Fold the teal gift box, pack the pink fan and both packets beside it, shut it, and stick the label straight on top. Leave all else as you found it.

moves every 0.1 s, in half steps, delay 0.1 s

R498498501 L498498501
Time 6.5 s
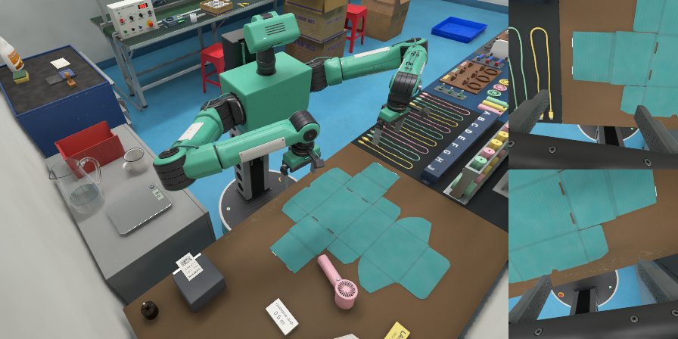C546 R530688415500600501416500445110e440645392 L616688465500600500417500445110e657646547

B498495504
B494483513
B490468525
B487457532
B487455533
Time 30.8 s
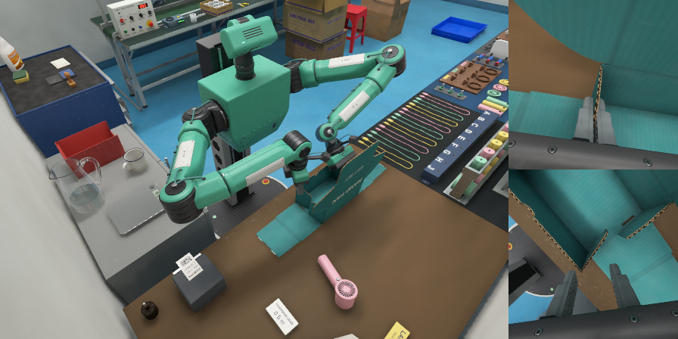C546 R529708422510599509511508401034e444659376 L588721440548565441422500437002e625642522

R412510420528568491490
R417518416530564491500
R422526416535558490488
R428536411540554487500
R433542408541550486489
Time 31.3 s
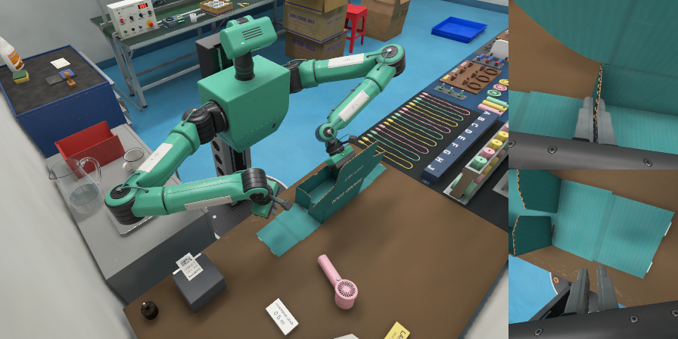C546 R507713399529592527457538418011e402669383 L588721440548565441422500437002e625642523

R438544407543546485500e417518548
R443542411540542484500
R463526443525526490500
hold
hold
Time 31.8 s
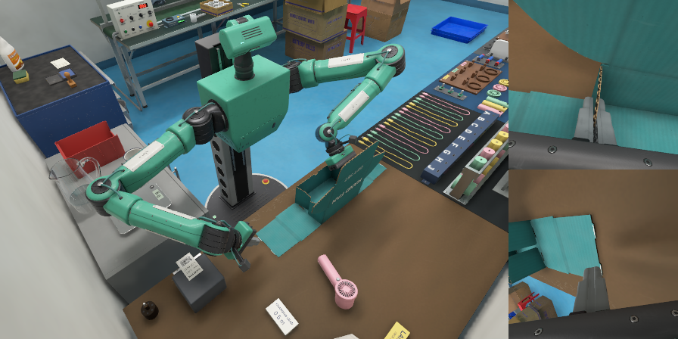C546 R493722379550576541441565452000e381674395 L587721440548565441422500437002e625642523

R502498503
R501502502 L499508506496498498500
R501516504 L502508506492498503500
R503530508 L504510509489498508500e513518518
R504538509 L505510511485498510500
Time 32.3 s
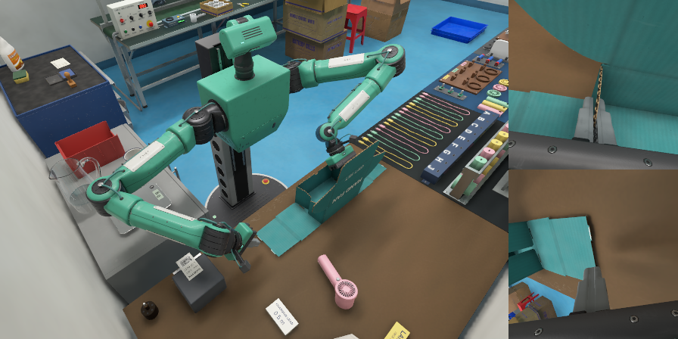C546 R494725379550577540441564452000e381675395 L588721441546565440422497437002e626642524

R505538511 L505508511487498509500
R519524521 L503510508492500506500
R537504533
R541488535 L498508504499500496500
R533476530 L497508502501498492500
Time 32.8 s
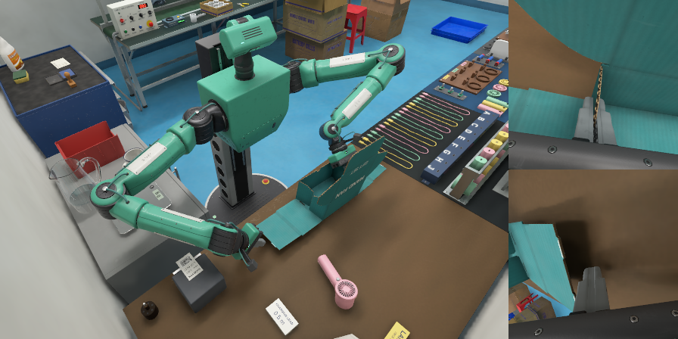C546 R499731384550577541441564452000e383677393 L589721441542565436423488437002e629644530

R523462523 L494508502504498488500
R520450522500498500520 L493508500505500487500
R521434520500500500500e515486490 L496508501504500488500
R525422522500500500540e518480487 L496508501501500492500
R533416530497500502531e530480479
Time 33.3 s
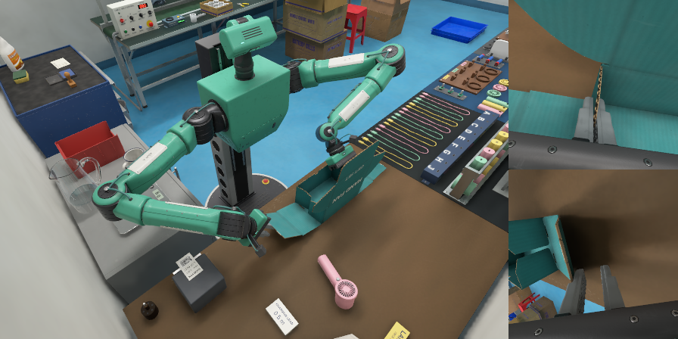C546 R505719389550577540440564451030e387675390 L588721441548565441423499437002e626642524

R543418538495500506534e548476474
R554428546492500510500e562474467
R564440553491500511500e577466464
R570452559489500512500e596462463
R575462562488500514500
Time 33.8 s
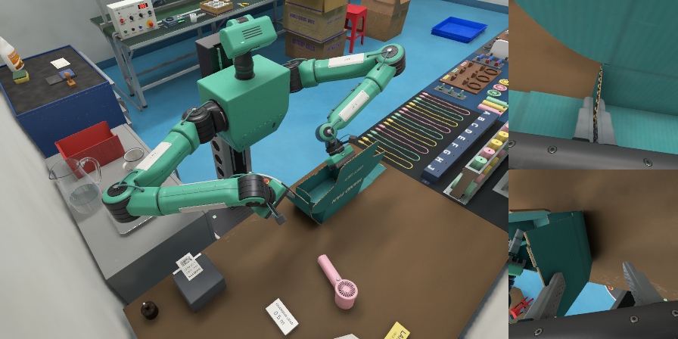C546 R519700400543583535436556448075e400668383 L587721441548565441422500437002e625642523

R578474567488500514500
R577490566488500514500
R565514555489500515500
R549536542489500515500e593478494
R533554530487500516500
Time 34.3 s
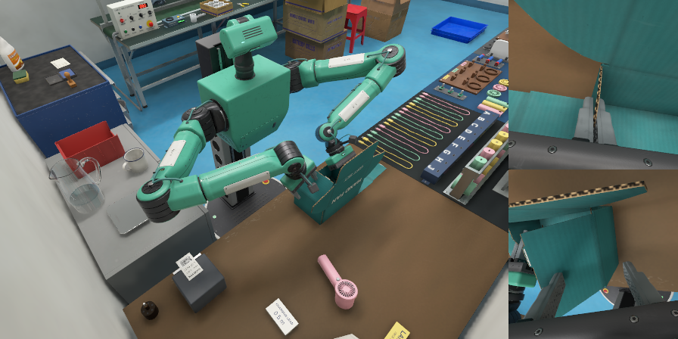C546 R538698415531592525429540442075e429659376 L587721441548565441422500437002e625641523

R522564521485500517494
R511570512482500520500
R502572503480500524481
R495570496478500525500
R493568493480500524495e555500506
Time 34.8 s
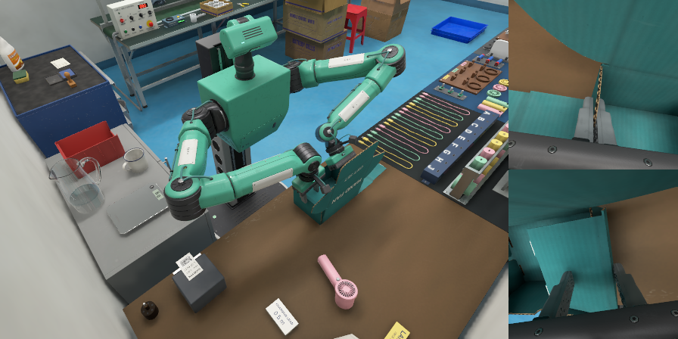C546 R542716419513599511424517438051e447657376 L587721441548565441422500437002e625642523

R497570495483500521500
R504558499489500515496 L500508503
R503540500493500507500
R496526498497500502484
R492512496
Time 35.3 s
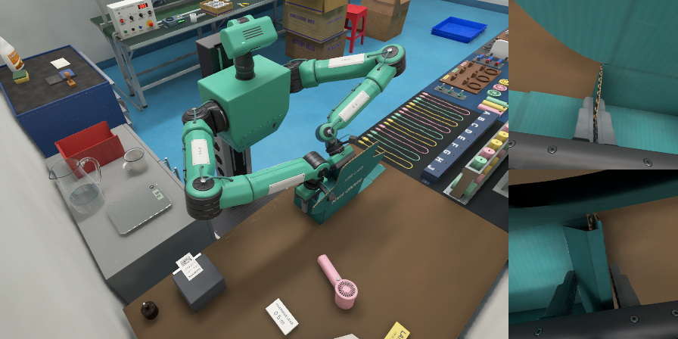C546 R542730418500600500423500437032e459659377 L587721441548565441422500437002e625641522

R492504496500500500490
R491500494500500500490
R491502494
R492508496498500501497
R492512496
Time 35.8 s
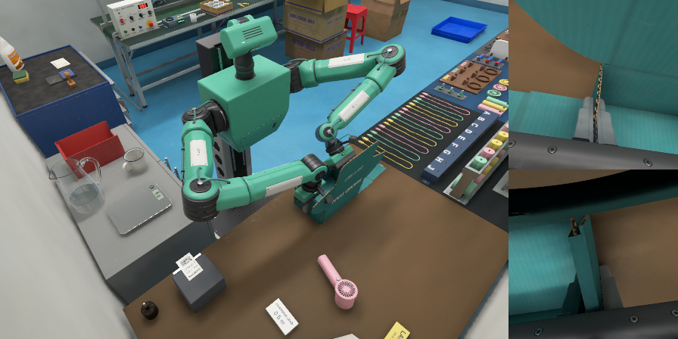C546 R540731417501600500423501437016e457660377 L587721441548565441422500437002e625641522

R493514497
hold
hold
R498498501500500500500 L498498501500500500500
hold
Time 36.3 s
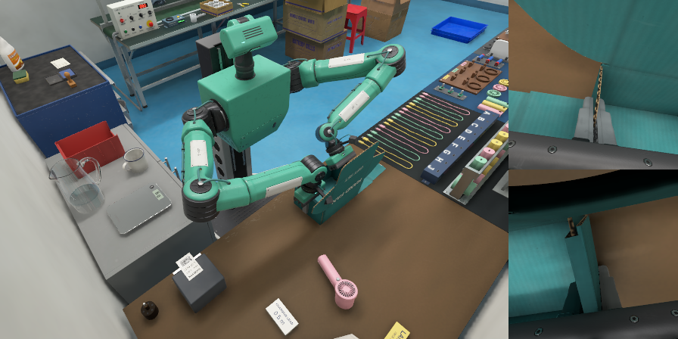C546 R540732417500600500423501437015e457661377 L587722441547566441422500437002e625641522

hold
hold
hold
R496506498
R494510495498500501500
R493512493
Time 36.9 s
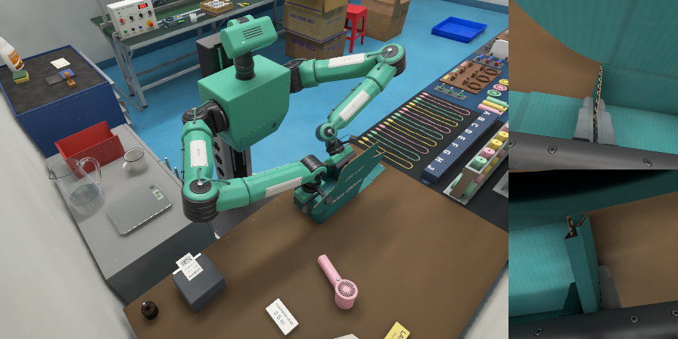C546 R540732417501600501423501437015e457661377 L587721441547566442423500437002e625641523

R494514495498500501485
hold
hold
hold
hold
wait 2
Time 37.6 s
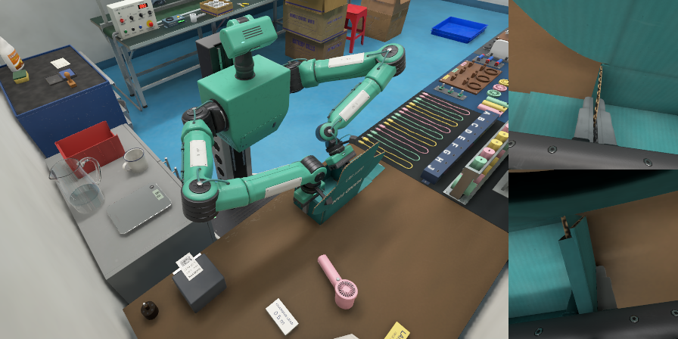C546 R540732416500600500423500437009e456661377 L587721441547567442422500437002e625641523

hold
R496516498497500500510
hold
R499514498
R497512500500500500500
R497512500
hold
